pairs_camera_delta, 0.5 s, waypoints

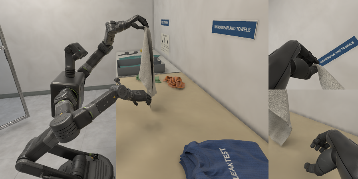R 43 75 1080, 17 59 79, 92 -38 8, 44, tips 15 18 125, 21 76 125, 4 77 125, -12 77 121, -28 79 109. L 77 -401 1142, 89 37 26, -44 85 29, 0, tips 14 -38 124, 22 -52 126, 4 -48 125, -12 -47 122, -27 -49 109. Base. Camera 1458, -6 -93 -37

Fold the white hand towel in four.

R: position x=+14 y=+1 z=-11 rotation rx=-8.3 ry=-1.2 rz=-0.5 grip=-1 thumb thumb_x=+0 thumb_y=+0 thumb_z=+0 index index_x=+0 index_y=+0 index_z=+0 middle middle_x=+0 middle_y=+0 middle_z=+0 ring ring_x=+0 ring_y=+0 ring_z=+0 little little_x=+0 little_y=+0 little_z=+0 | L: position x=+13 y=+10 z=+28 rotation rx=-0.2 ry=-0.2 rz=+0.8 thumb thumb_x=+6 thumb_y=-35 thumb_z=-18 index index_x=-4 index_y=+23 index_z=-11 middle middle_x=+1 middle_y=+9 middle_z=-5 ring ring_x=+0 ring_y=-1 ring_z=+0 little little_x=+0 little_y=+0 little_z=+0 | base forward=+0 left=+0 turn_left=+0.0
